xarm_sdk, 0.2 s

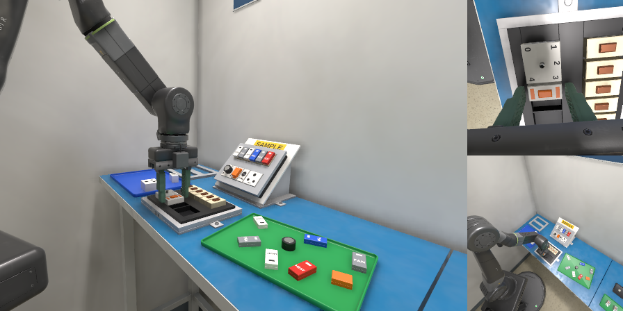R 408 -222 42, 0 0 -100, 90 -43 -1, 52. Camera -59 -587 248, 90 40 -17, 41 -91 4
arm.set_servo_cartesian([408.2, -222.3, 41.9, -179.7, -0.1, 64.4])
arm.set_gripper_position(402)

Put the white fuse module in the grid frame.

arm.set_servo_cartesian([416.2, -216.6, 64.2, -179.9, -0.2, 66.6])
